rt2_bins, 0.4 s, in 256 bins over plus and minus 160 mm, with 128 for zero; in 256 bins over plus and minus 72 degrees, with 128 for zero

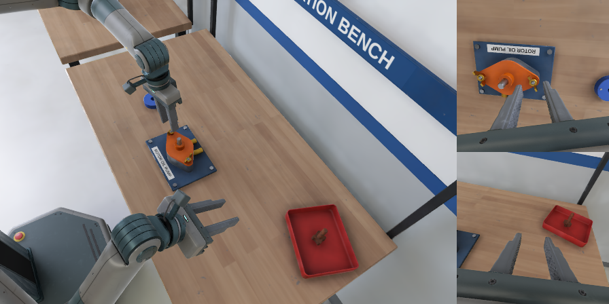R 591 -433 187, 81 6 -58, 8 -100 0, 46. L 613 -50 108, 7 -8 -99, -21 97 -9, 42. Camera 384 -685 910, 35 46 -82, 86 -51 8

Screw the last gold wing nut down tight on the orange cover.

0 128 128 128 128 128 128 163 118 146 150 107 109 130 172
